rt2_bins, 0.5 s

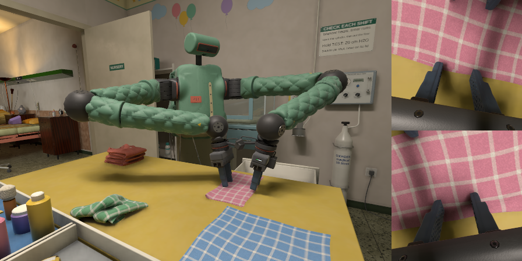R 662 -39 835, 14 15 -98, 74 -67 0, 39. L 729 40 845, -14 -15 -98, -74 67 0, 40. Base. Camera 1330 -298 1143, -97 20 -16, 21 98 -2

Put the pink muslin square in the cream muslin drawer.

0 128 128 128 129 128 128 164 128 127 122 128 128 128 162 128 128 128
